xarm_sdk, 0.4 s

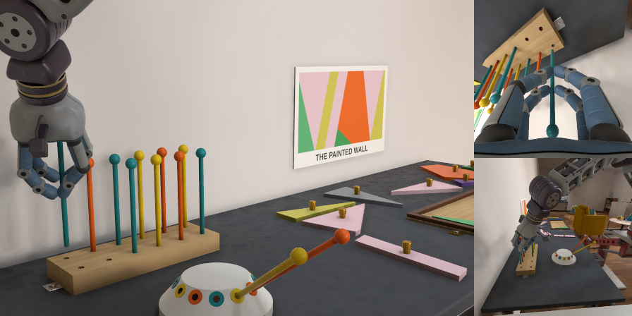R 443 -772 155, -26 -41 -87, 85 -53 -1, 0, tips 18 -5 146, 18 8 146, -18 9 147, -18 -12 147. Base. Camera 758 -49 326, -67 -72 -18, -74 68 0
arm.set_servo_cartesian([442.5, -771.8, 154.9, -179.5, 29.0, 58.3])
arm.set_gripper_position(0)
arm.move_thumb(18.4, -4.8, 146.3)
arm.move_index(18.4, 7.9, 146.0)
arm.move_middle(-18.4, 8.7, 146.8)
arm.move_ring(-18.4, -11.5, 146.7)
base.move(0.0, 0.0, 0.0)

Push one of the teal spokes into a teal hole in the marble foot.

arm.set_servo_cartesian([457.7, -745.4, 178.2, -167.2, 23.0, 75.9])
arm.move_thumb(18.4, -2.8, 145.3)
arm.move_index(18.4, 3.4, 144.1)
arm.move_middle(-18.4, 2.3, 144.1)
arm.move_ring(-18.4, -4.9, 144.2)
